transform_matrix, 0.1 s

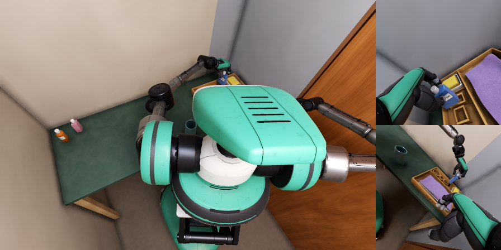R 347 -292 166, -1 0 -100, 74 67 -1, 60, tips 15 9 125, 24 85 126, 6 84 126, -10 40 66, -22 39 59. L 662 -94 131, 17 -21 -96, -55 79 -27, 16, tips 15 -29 124, 24 -60 125, 7 -60 125, -10 -43 55, -22 -42 51. Base. Camera -205 132 940, 53 -2 -85, 3 -100 4
right matrix: -0.673 0.740 -0.006 0.347 0.740 0.673 -0.002 -0.292 0.002 -0.006 -1.000 0.166; gripper: 0.060; thumb: 0.015 0.009 0.125; index: 0.024 0.085 0.126; middle: 0.006 0.084 0.126; ring: -0.010 0.040 0.066; little: -0.022 0.039 0.059
left matrix: -0.821 -0.546 0.165 0.662 -0.571 0.793 -0.215 -0.094 -0.014 -0.271 -0.963 0.131; gripper: 0.016; thumb: 0.015 -0.029 0.124; index: 0.024 -0.060 0.125; middle: 0.007 -0.060 0.125; ring: -0.010 -0.043 0.055; little: -0.022 -0.042 0.051
base: 0.000 0.000 0.000

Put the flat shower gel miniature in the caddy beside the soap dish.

right matrix: -0.673 0.740 -0.005 0.347 0.740 0.673 -0.002 -0.291 0.002 -0.005 -1.000 0.166; thumb: 0.015 0.010 0.125; index: 0.024 0.084 0.126; little: -0.021 0.039 0.059
left matrix: -0.876 -0.465 0.125 0.666 -0.482 0.845 -0.230 -0.110 0.001 -0.262 -0.965 0.121; gripper: 0.001; thumb: 0.017 -0.050 0.117; index: 0.022 -0.052 0.122; middle: 0.005 -0.051 0.121; ring: -0.011 -0.043 0.055; little: -0.022 -0.042 0.050
